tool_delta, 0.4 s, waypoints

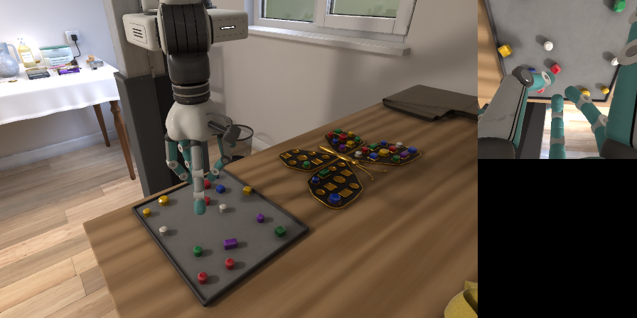R -78 303 452, 1 100 0, -98 1 20, 22, tips 0 -19 147, 112 -36 130, 11 15 147, -11 16 147, -109 -36 132. Camera 385, -1 52 86, 100 2 0

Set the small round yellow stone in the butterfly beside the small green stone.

R553602500499500500501t500500500i501499499m500501500r500500500l497499496
